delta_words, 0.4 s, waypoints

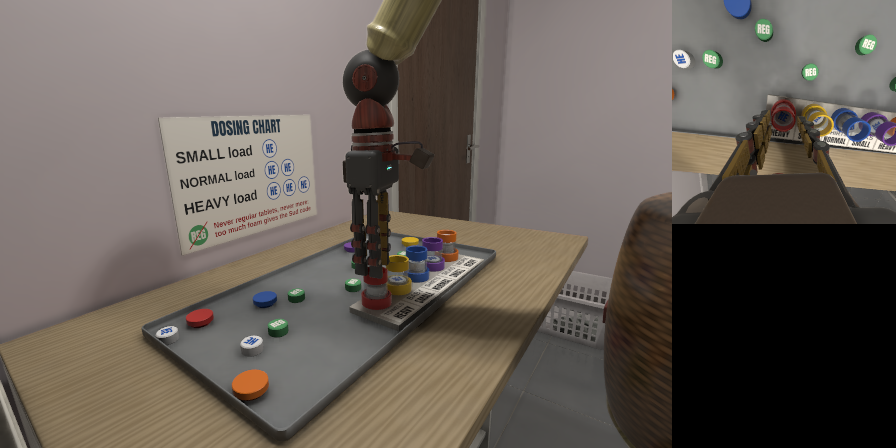R 55 216 571, 1 100 0, 52 0 85, 44. Camera 316, -1 26 97, 100 5 0

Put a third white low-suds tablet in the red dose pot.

R left 21 up 12 near 11 ccw 4
